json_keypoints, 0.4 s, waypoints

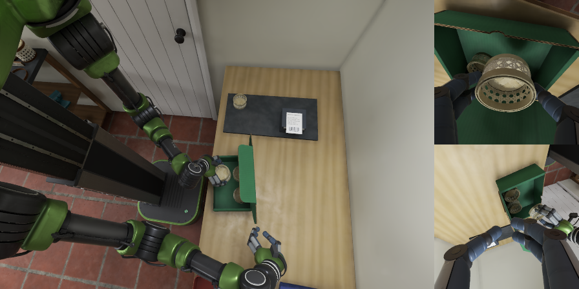R 619 -186 1079, -18 57 -80, -97 4 25, 13, tips 0 -16 145, 12 14 146, -12 15 146. L 441 37 940, 45 -2 -89, -17 98 -10, 67, tips 0 42 145, 12 -43 146, -12 -42 146. Base. Camera 532 -165 1881, -13 33 -93, 99 15 -9
{"right": {"points": [640.6, -254.1, 1174.8, 634.7, -186.5, 1074.5, 602.6, -185.3, 1082.6], "thumb": [0.0, -15.7, 145.2], "index": [11.5, 14.2, 146.4], "middle": [-11.5, 14.7, 146.4]}, "left": {"points": [386.7, 38.9, 1046.5, 433.9, 79.9, 935.2, 448.6, -5.7, 944.2], "thumb": [0.0, 42.0, 144.9], "index": [11.5, -43.2, 146.4], "middle": [-11.5, -41.6, 146.5]}, "base": [0.0, 0.0, 0.000]}

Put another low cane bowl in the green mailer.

{"right": {"points": [640.4, -254.9, 1174.7, 634.6, -187.2, 1074.4, 602.1, -186.0, 1082.7], "thumb": [0.0, -15.8, 145.2], "index": [11.5, 14.5, 146.5], "middle": [-11.5, 15.0, 146.5]}, "left": {"points": [397.3, -33.0, 1043.2, 450.0, -3.5, 933.3, 459.7, -74.8, 942.8], "thumb": [0.0, 31.2, 143.6], "index": [11.5, -32.3, 145.5], "middle": [-11.5, -31.8, 145.6]}, "base": [0.1, -0.1, 0.000]}
